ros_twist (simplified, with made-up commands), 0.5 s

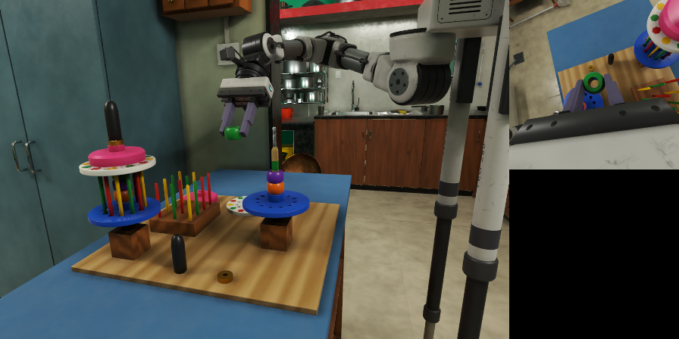R 610 224 1082, 7 64 -77, 99 -11 0, 36. Base. Camera 351 862 1172, 31 -92 -25, -95 -31 -4

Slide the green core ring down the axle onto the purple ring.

twist: {linear: {x: -0.129, y: -0.060, z: 0.067}, angular: {x: 0.00, y: 0.00, z: 0.60}}
gripper: {position: 0.027}
cmd_vel: {linear: {x: 0.000, y: 0.000}, angular: {z: 0.000}}
